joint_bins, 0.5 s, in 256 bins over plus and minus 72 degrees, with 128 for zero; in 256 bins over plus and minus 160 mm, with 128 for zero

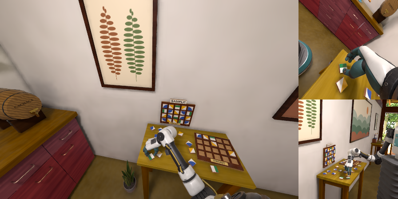R joints 7 19 109 51 -92 -50, 417 -220 65, 0 0 -100, 44 90 0, 27, tips 15 25 124, 23 68 125, 7 68 125, -10 40 66, -21 39 59. Torso joints 454. Base. Camera 72 -43 730, 77 -37 -51, -43 -90 0

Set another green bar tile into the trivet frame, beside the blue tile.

121 124 133 113 140 148 120 128 121 128 128 135 128 128 136 128 128 128 128 128 128 128 128 128 128 128
